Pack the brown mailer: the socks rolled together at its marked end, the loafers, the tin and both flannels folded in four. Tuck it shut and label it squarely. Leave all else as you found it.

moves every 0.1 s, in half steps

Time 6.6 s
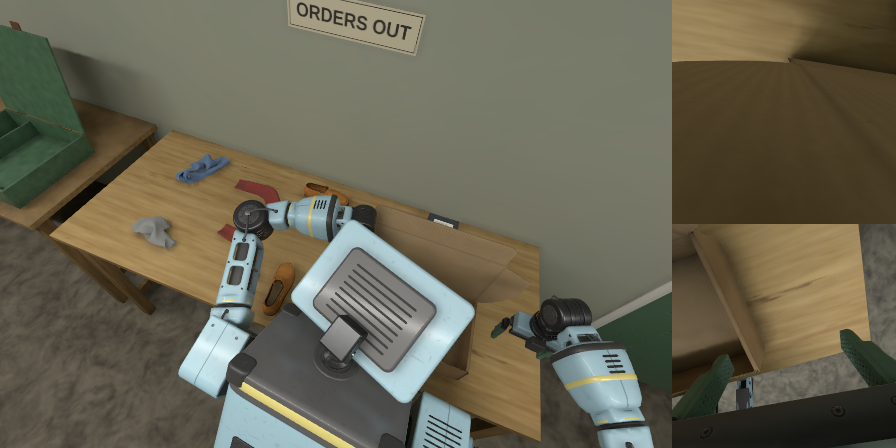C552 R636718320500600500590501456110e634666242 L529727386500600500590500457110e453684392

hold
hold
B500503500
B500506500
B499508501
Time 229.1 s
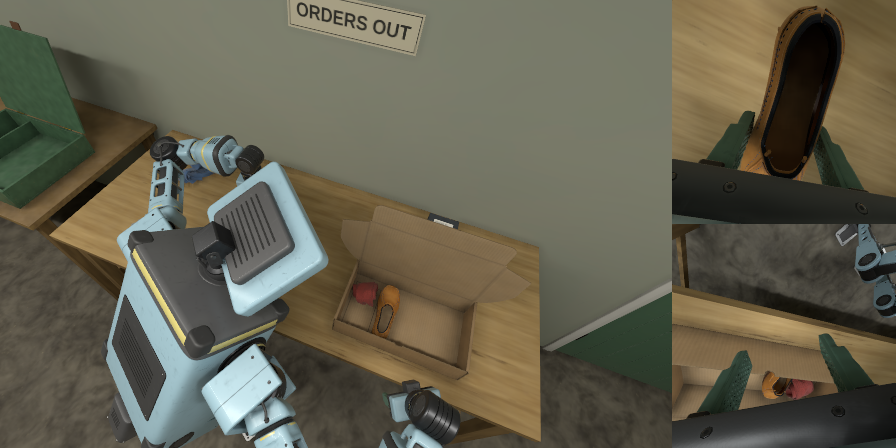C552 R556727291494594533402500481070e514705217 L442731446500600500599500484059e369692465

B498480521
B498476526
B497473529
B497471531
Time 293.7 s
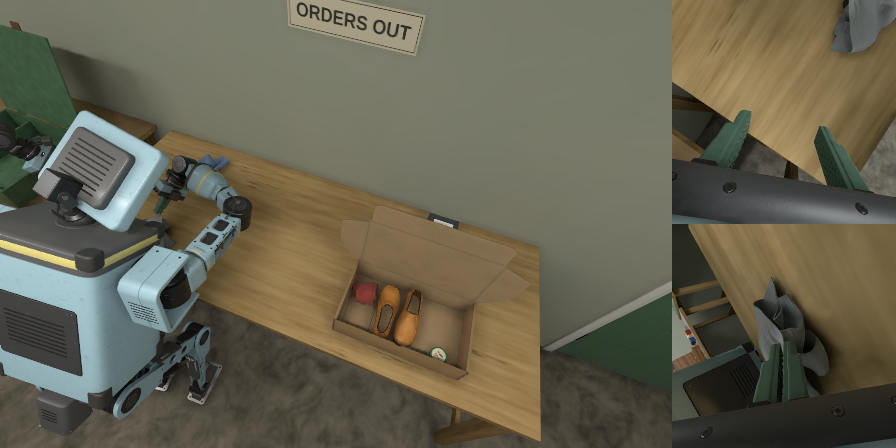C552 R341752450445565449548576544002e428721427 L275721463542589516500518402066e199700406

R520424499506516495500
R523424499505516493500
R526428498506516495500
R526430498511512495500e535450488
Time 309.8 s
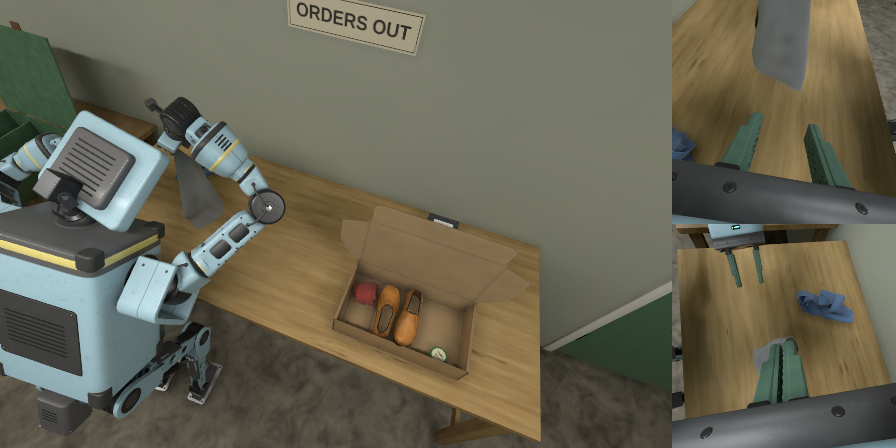C552 R384669449454579540534475590001e461676400 L336719461579557479465514407044e224712445

R500500500503496495500
R500500500504490491500
R501502503506484487500e493490503
R501502503508482484500
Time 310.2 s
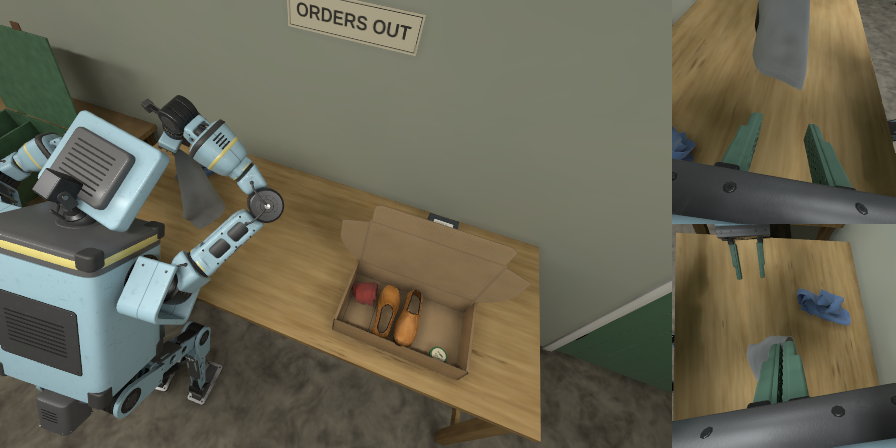C552 R384669449456581539526470592001e461675400 L336719461579557479465514407044e224712445

R501500503508480481500
R501500503508480481500
R499500504507480483500
R501502503507480483500
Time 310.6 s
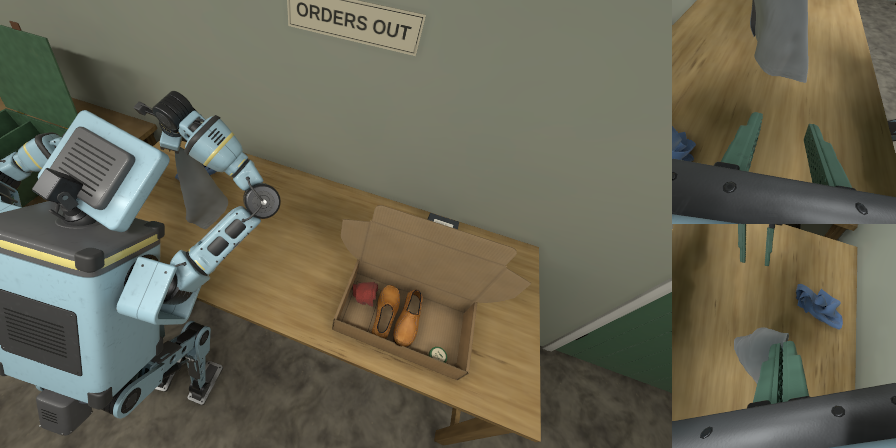C552 R385669450462585537505462592001e458673402 L336719461579557479465514407044e224712445

R501502503508480481500
R501500503508480481500
R499500504507480483500
R499500504507480483500
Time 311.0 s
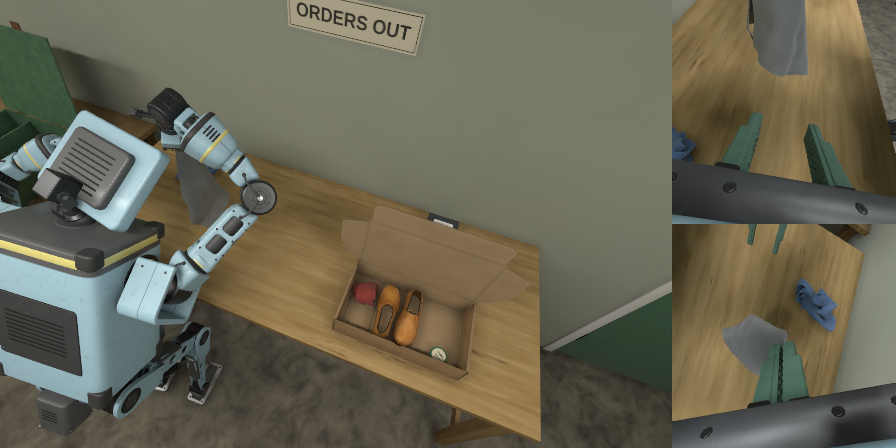C552 R385670451468587537485457589001e455672404 L336719461579557479465514407044e224712445

R501500503510480482500
R501500503510480482500
R501500503507480483500
R501500506507480483500
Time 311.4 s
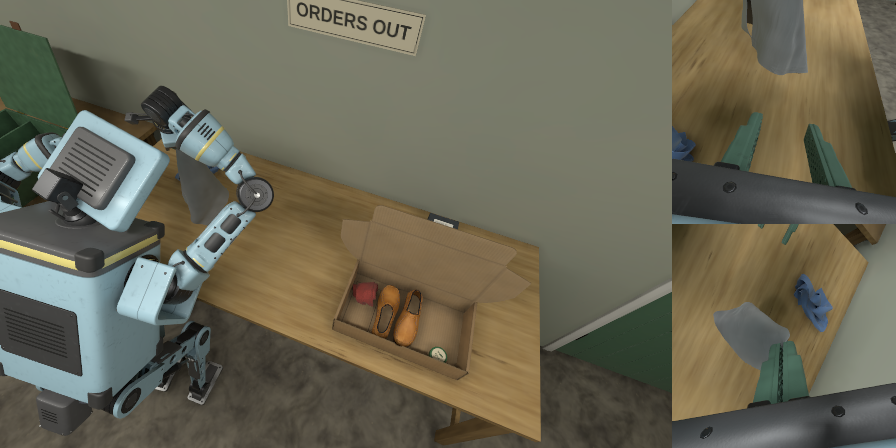C552 R385670451473589538468455583001e453671406 L336719461579557479465514407044e224712445

R501500506508480481500
R501500503508480481500e494488498
R501500503507480483500e498480489
R501500503508480484500e500478486
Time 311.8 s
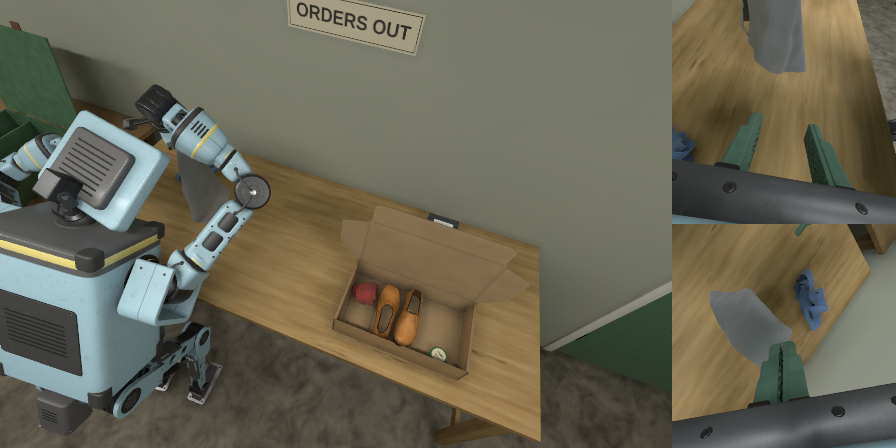C552 R385670453480590539447456573001e452668405 L336719461579557479465514407044e224712445

R501500506510480482500
R501500506508480481500
R499500504507480483500
R499500504507480483500
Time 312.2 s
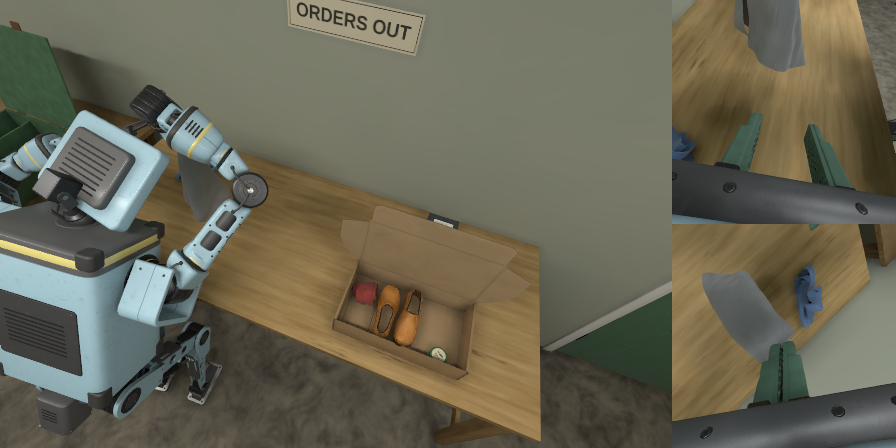C552 R385670454486589543431460560001e450666405 L336719461579557479465514407044e224712445

R502500504508480481500
R502500504508480481500
R499500504507480483500
R499500504507480483500
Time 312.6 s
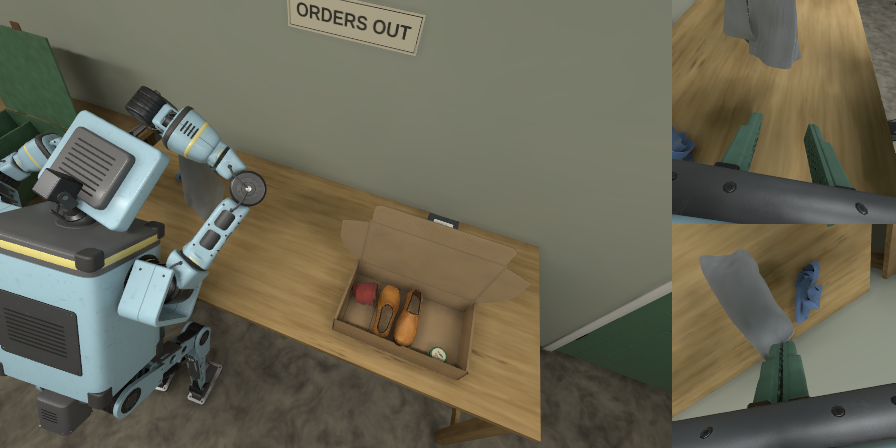C552 R385670455491588546418468547001e449665406 L336719461579557479465514407044e224712445

R499498504508480484500
R499498504510480482500e498492496
R499498504508480481500
R499498504507480483500
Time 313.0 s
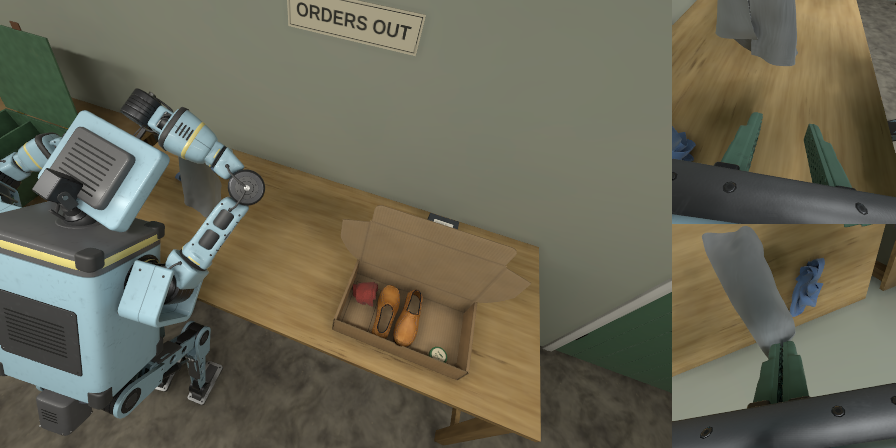C552 R385670455495586550409476533001e448664405 L336719461579557479465514407044e224712445

R499500504506482485500
R499500504507484486500
R499500504505488489500
R501500503503492492500
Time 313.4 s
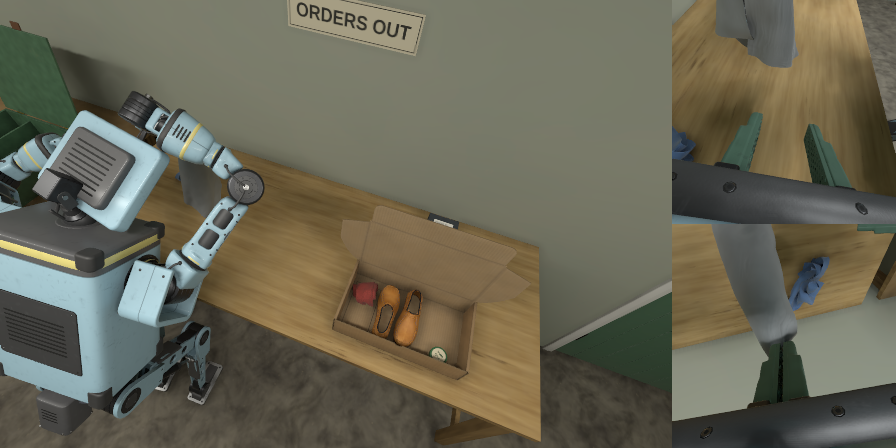C552 R385669457498584554403485520001e448664406 L336719461579557479465514407044e224712445

hold
R500500500501498498500
hold
hold
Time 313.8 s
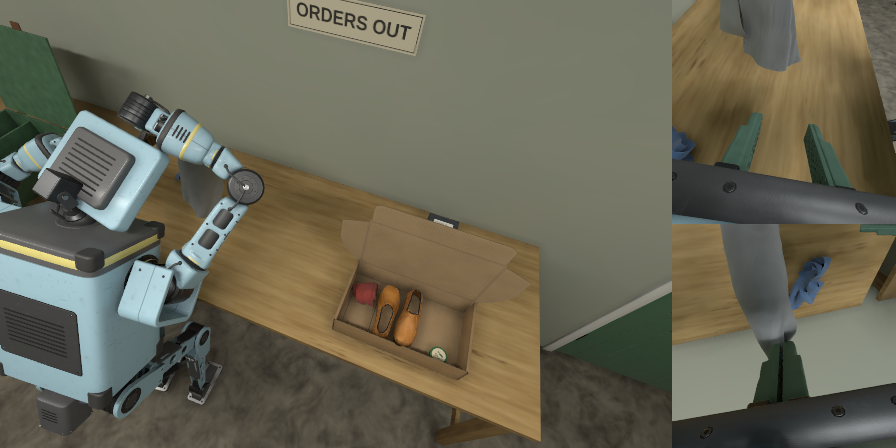C552 R385670457498584554403486518001e448664406 L336719461579557479465514407044e224712445

hold
hold
hold
hold
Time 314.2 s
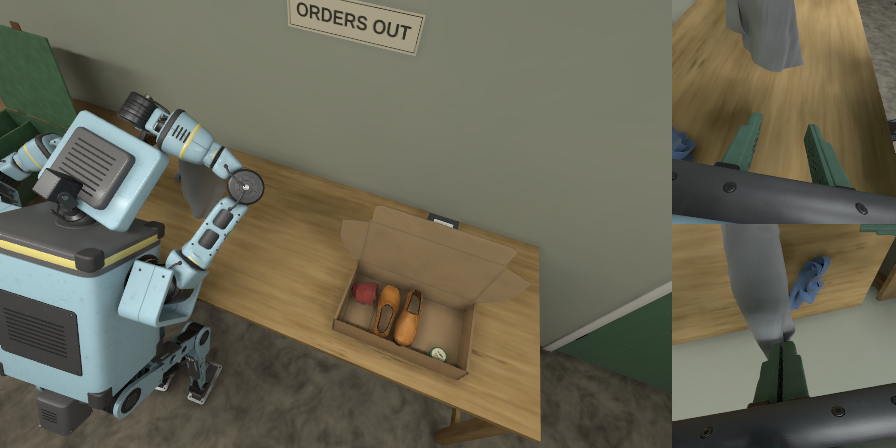C552 R385670457498584554403486518001e448664406 L336719461579557479465514407044e224712445

hold
hold
hold
hold
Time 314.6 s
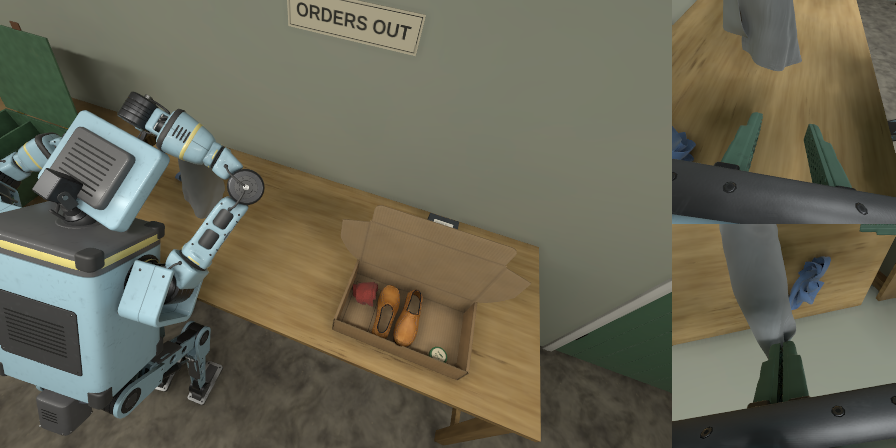C552 R385670457498584554403486519001e448664406 L336719461579557479465514407044e224712445

hold
hold
hold
hold
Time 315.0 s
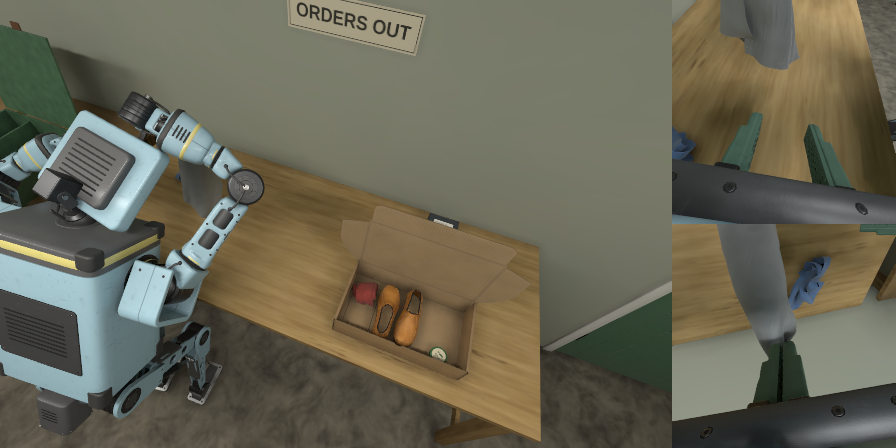C552 R385670457498584554403486519001e448664406 L336719461579557479465514407044e224712445

hold
hold
hold
hold
hold
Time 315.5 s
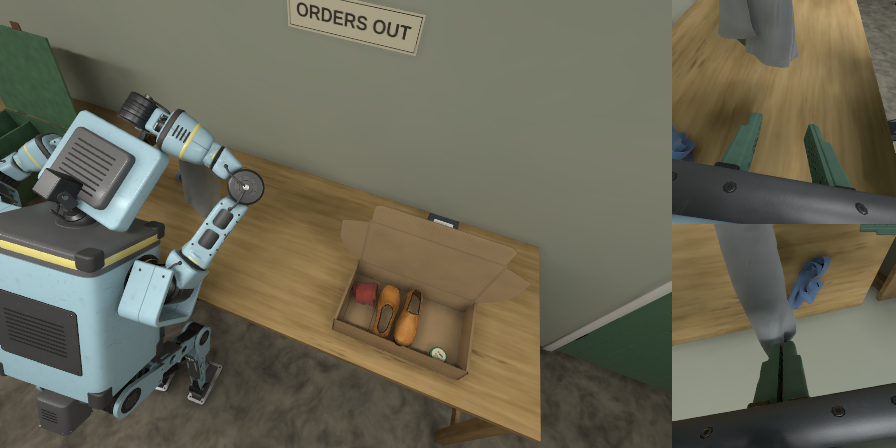C552 R385670457498584554403486519001e448664406 L336719461579557479465514407044e224712445

R500500500500494500500 L505502503500502500492
R501500498500488500500 L513504506497506501500
R501502498500484500500 L520506509496508502500
R502502497500480500500 L527506511496510502500
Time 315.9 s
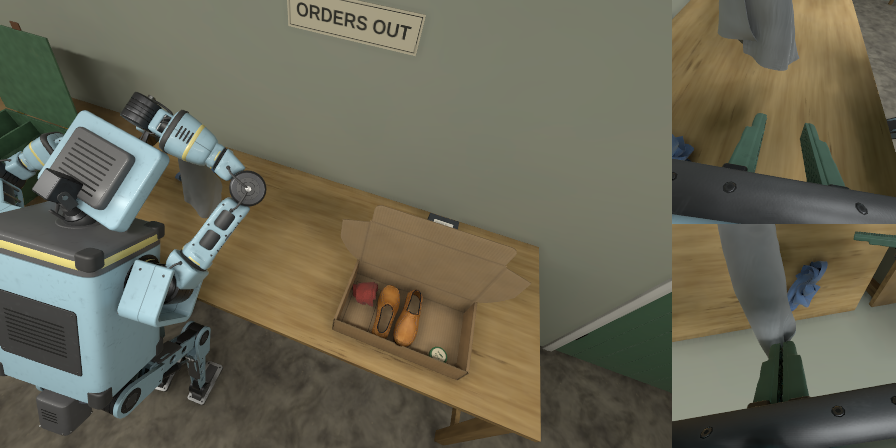C552 R385670456494584554402486511001e449666406 L338720462578557475462512408036e228713448

R502502497500478500500 L527506511496510502500
R502502497500478500500 L528506512495510504500
R501502498500478500500 L527506514495510504500
R502502497500478500500 L525506512496510502500
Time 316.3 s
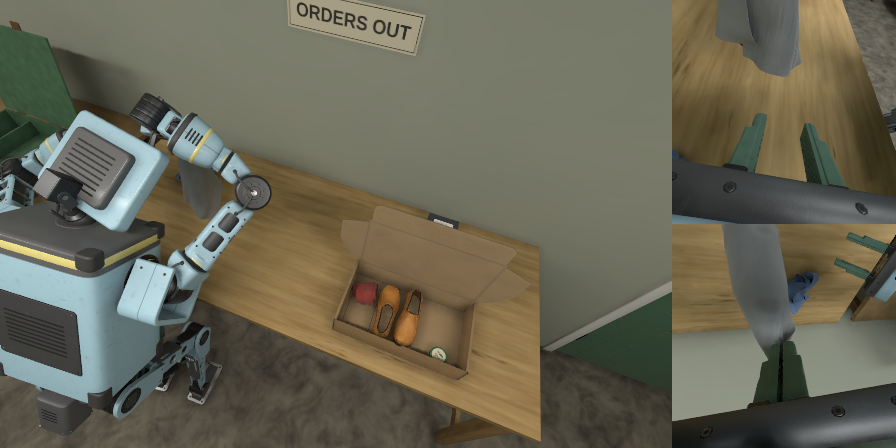C552 R385670456485584552401486494001e452669405 L344721465574558466454508412036e237714454

R502502497500478500500 L527506511494508501500
R501500496500478500500 L527506511494510501500
R501502496500478500500e511510495 L525508512495510504500
R502502497500478500500 L525506512496510502500
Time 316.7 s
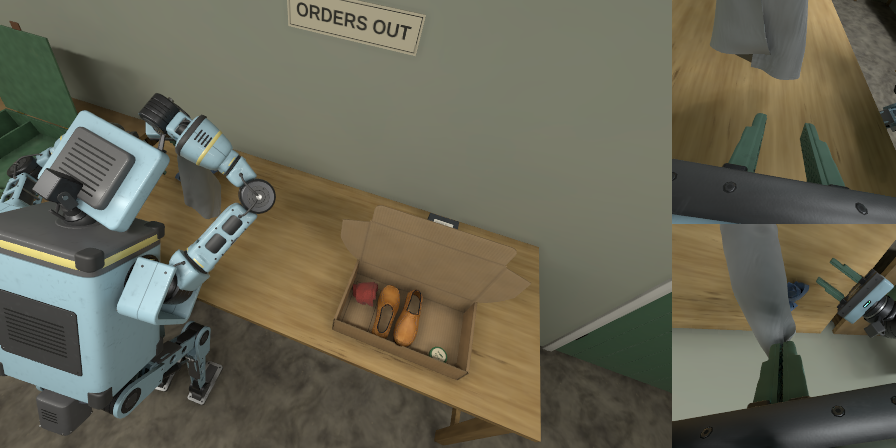C552 R386670455477584549403486478001e455672405 L350722468571558459447503415036e246715458

R502500497500480500500 L525506510496508502500
R499500497500482500500 L522506510496508502500
R499502497500486500500 L516504508e525492510
R501502498500490500500 L511502505499504502500
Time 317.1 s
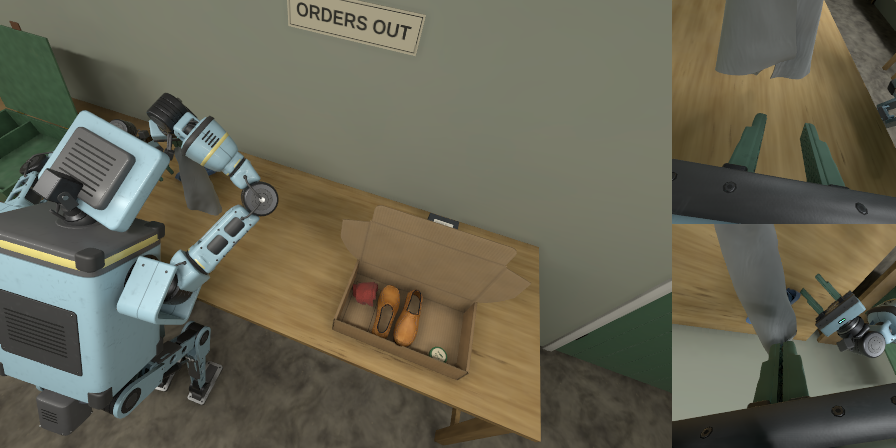C552 R386671454470584546407486465001e456674405 L355724470567557453442500418036e253715461

R501500498500494500500 L506500502
R500500500
hold
hold
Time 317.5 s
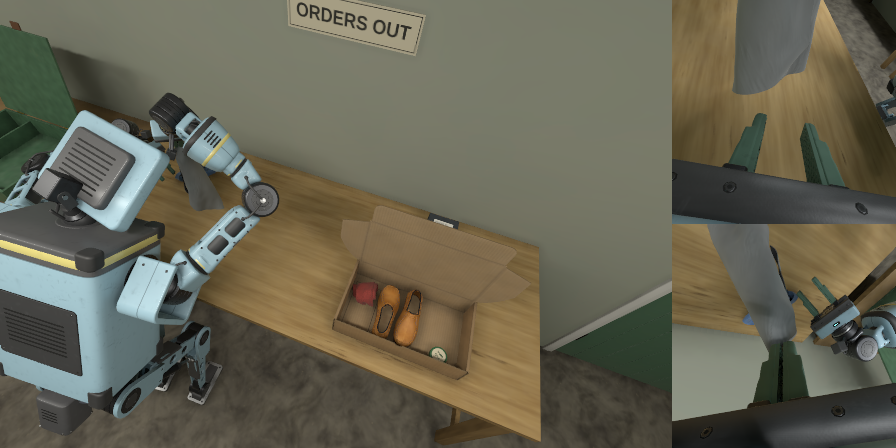C552 R386671454469584545408486463001e456675405 L356724470566558452441500419036e254715462

hold
hold
hold
hold
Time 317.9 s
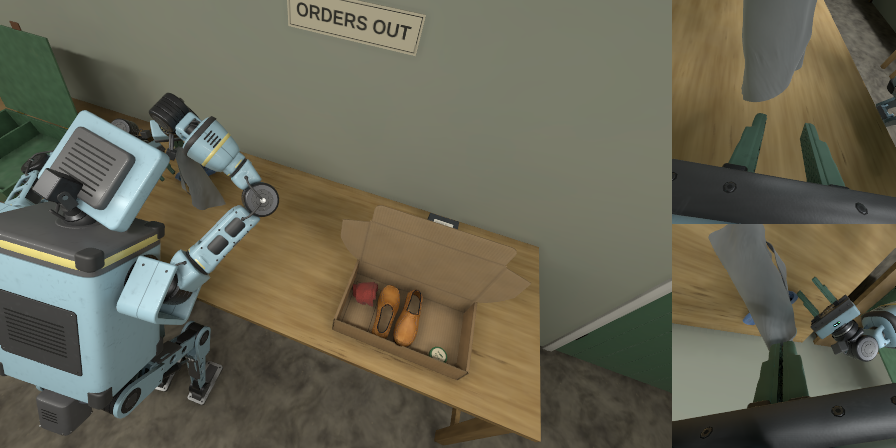C552 R386671454469584545408486463001e456675405 L356723470566558452442500419036e254715462

hold
hold
hold
hold
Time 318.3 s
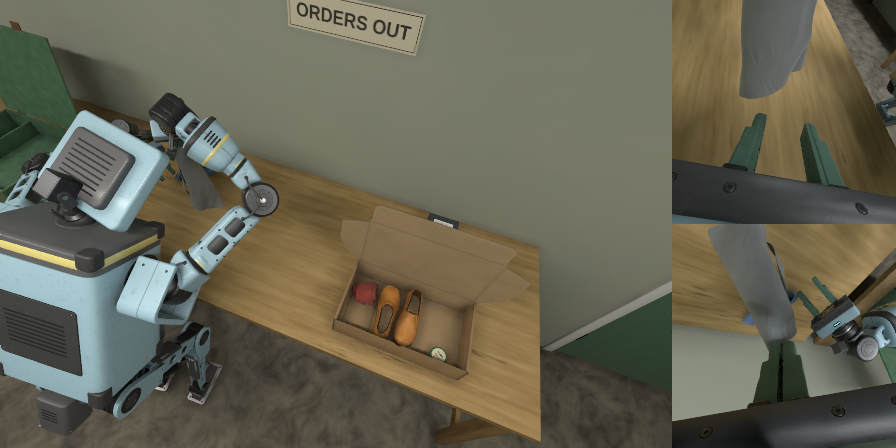C552 R386671454469584545408486463001e456675405 L356724470566558452442500419036e254715462

hold
hold
hold
hold
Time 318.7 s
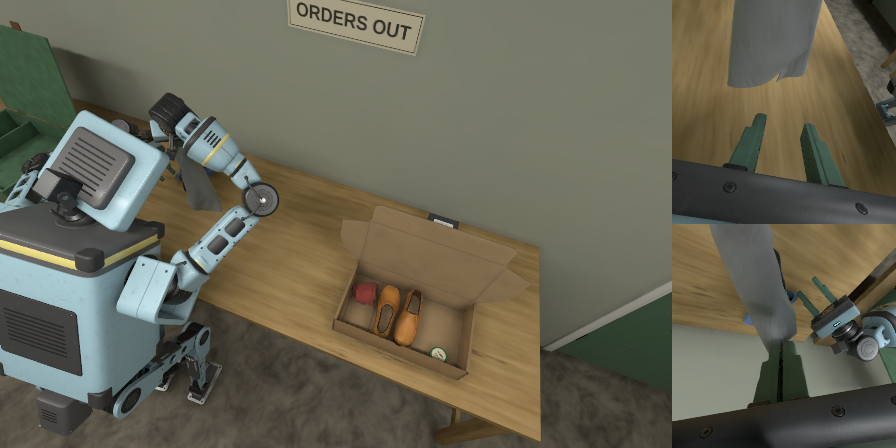C552 R386671454469584545408486463001e456675405 L356724470566558452442500419036e254715462

hold
hold
hold
hold
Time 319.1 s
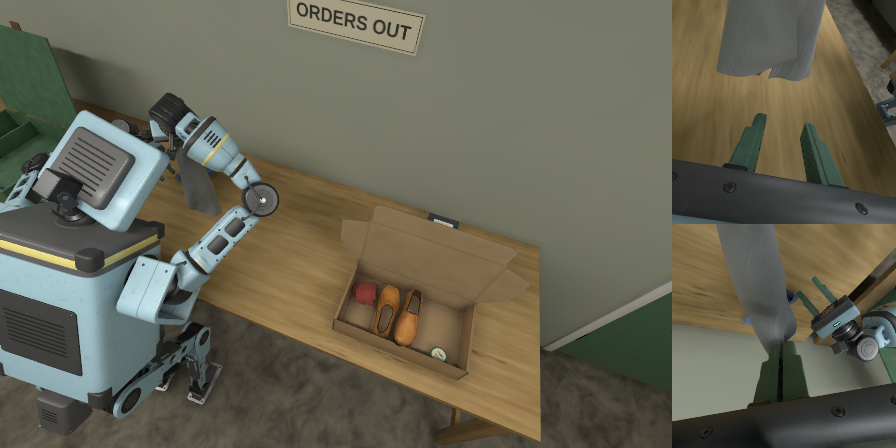C552 R386671454469584545408486463001e456675405 L356724470566558452442500419036e254715462

hold
hold
hold
hold
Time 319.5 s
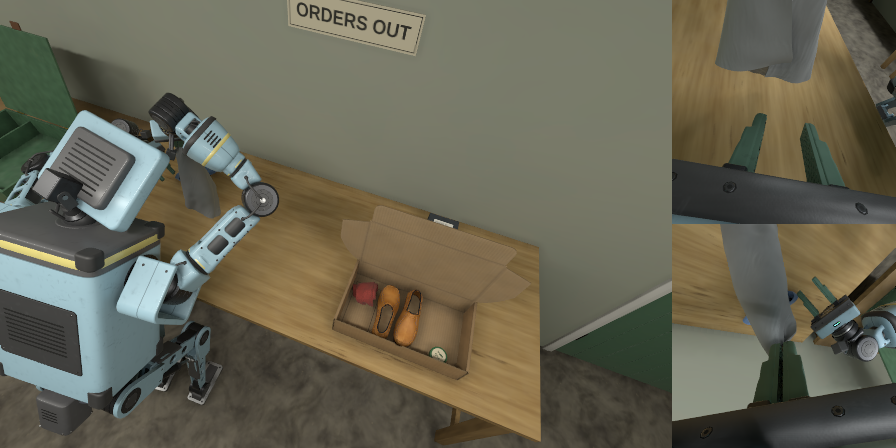C552 R386671454469584545408486463001e456675405 L356724470566558452442500419036e254715462

hold
hold
hold
hold
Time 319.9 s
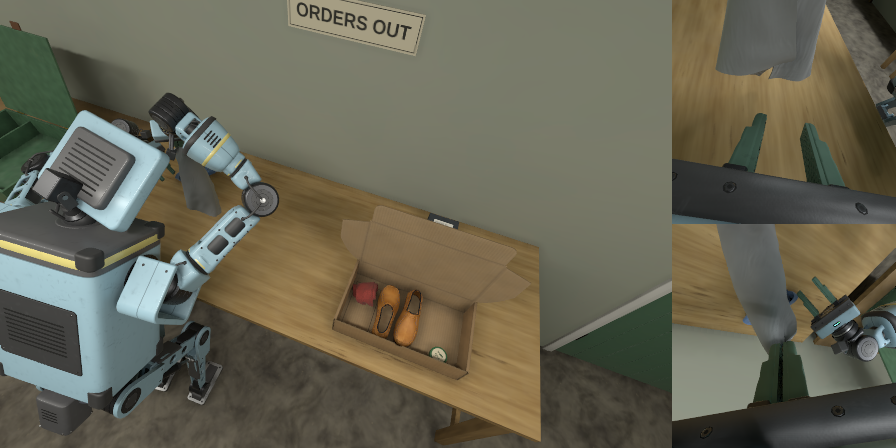C552 R386671454469584545408486463001e456675405 L356724470566558452442500419036e254715462

hold
hold
hold
hold
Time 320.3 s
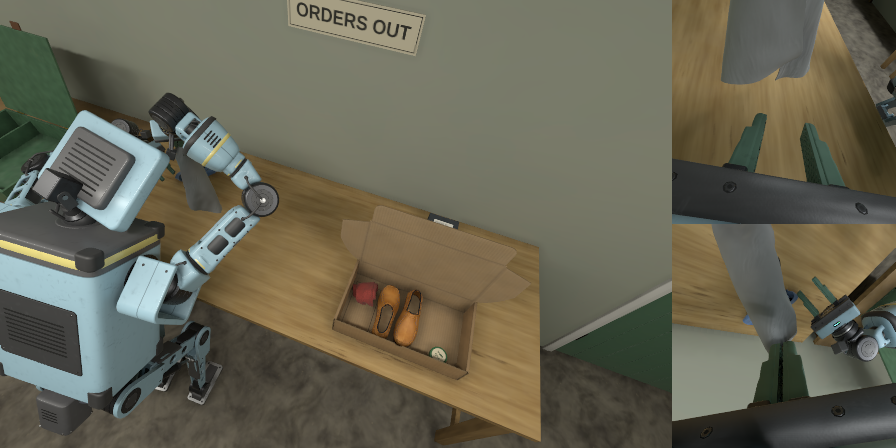C552 R386671454469584545408486463001e456675405 L356724470566558452442500419036e254715462

hold
hold
hold
hold
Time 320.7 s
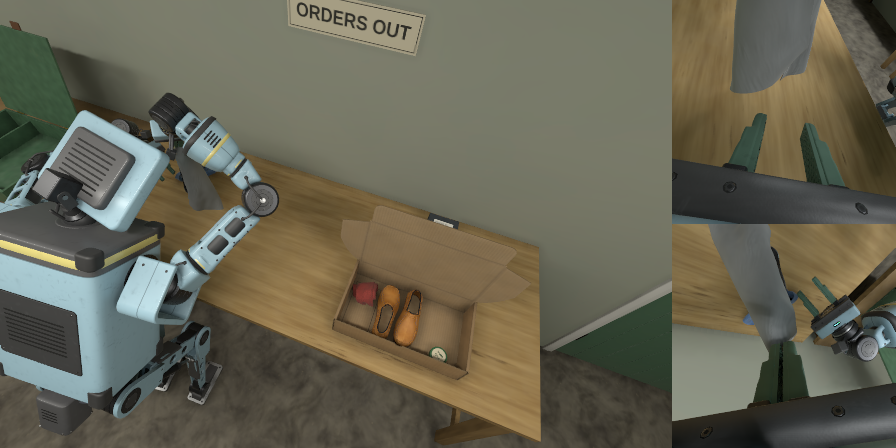C552 R386671454469584545408486463001e456675405 L356724470566558452442500419036e254715462

hold
hold
hold
hold
